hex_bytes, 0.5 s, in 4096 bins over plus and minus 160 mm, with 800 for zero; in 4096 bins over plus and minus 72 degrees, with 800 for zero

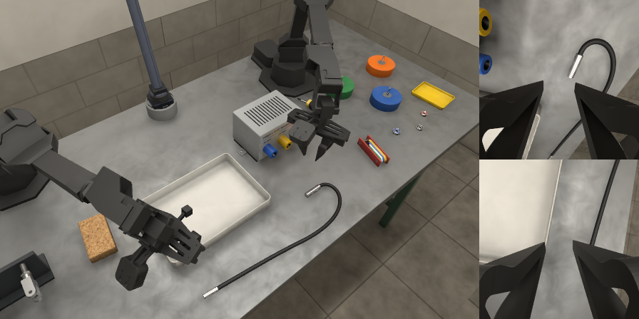R -96 670 337, 31 92 25, 78 -10 -62, 28. L 190 675 586, -5 99 -15, 79 -5 -61, 32. Camera 794, 1 76 64, 100 -1 0

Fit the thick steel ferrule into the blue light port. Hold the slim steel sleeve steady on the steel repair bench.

560A54B0C7048879DB92884692AB9A8837A79E083E
